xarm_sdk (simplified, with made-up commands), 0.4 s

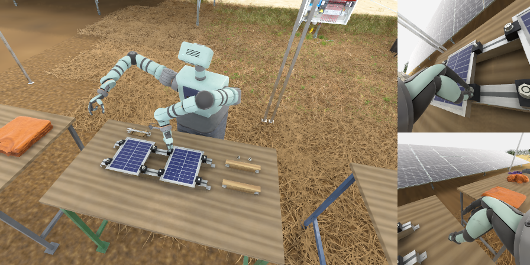R 517 -472 190, 49 50 -71, 71 -70 -1, 35, tips 13 7 105, 13 71 105, 5 36 62. L 475 14 77, 2 4 -100, -58 -81 -5, 2, tips 13 -28 104, 13 -48 106, 6 -38 52. Base. Camera 1089 499 966, -65 -31 -70, -46 89 3
right.set_servo_cartesian([516.9, -471.8, 190.4, -179.5, -44.5, 45.3])
right.set_gripper_position(365)
right.move_thumb(13.1, 6.6, 104.6)
right.move_index(13.2, 71.2, 105.5)
right.move_middle(5.4, 36.4, 61.9)
left.set_servo_cartesian([475.3, 14.3, 77.0, -177.2, 0.4, -35.3])
left.set_gripper_position(21)
left.move_thumb(13.3, -28.4, 104.1)
left.move_index(13.2, -48.5, 105.9)
left.move_middle(5.6, -37.5, 52.3)
base.move(0.0, 0.0, 0.0)

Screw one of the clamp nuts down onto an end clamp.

right.set_servo_cartesian([517.0, -472.0, 190.5, -179.5, -44.4, 45.3])
right.set_gripper_position(367)
right.move_index(13.2, 71.6, 105.5)
right.move_middle(5.4, 36.7, 62.0)
left.set_servo_cartesian([476.7, 14.2, 76.3, -177.1, 0.2, -80.2])
left.set_gripper_position(0)
left.move_thumb(13.6, -42.0, 99.2)
left.move_index(15.9, -31.5, 99.1)
left.move_middle(5.6, -37.5, 52.2)
base.move(0.1, 0.1, 0.0)
